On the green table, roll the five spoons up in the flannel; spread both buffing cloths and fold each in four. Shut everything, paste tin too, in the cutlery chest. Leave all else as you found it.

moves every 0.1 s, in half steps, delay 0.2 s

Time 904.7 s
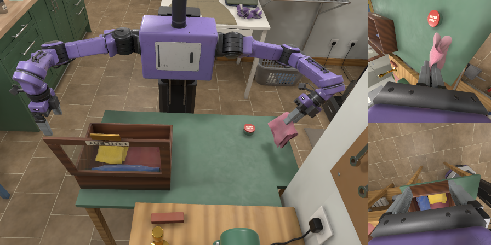C547 R385679410500600500500500600092e369654486 L609692430442580481581559500007e630668521

L471490499500500496500
hold
L490496499
hold
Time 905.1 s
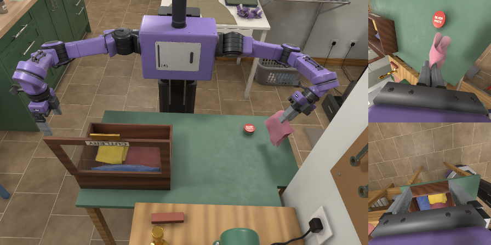C547 R385679410500600500500500600092e369654486 L604690430445581481583556500007e630668521

hold
L500500500
hold
hold
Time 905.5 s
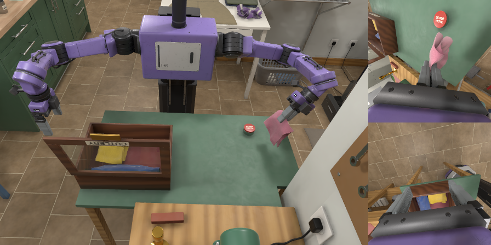C547 R385679410500600500500500600092e369654486 L604689429445581480583556500007e630667521

hold
hold
hold
hold
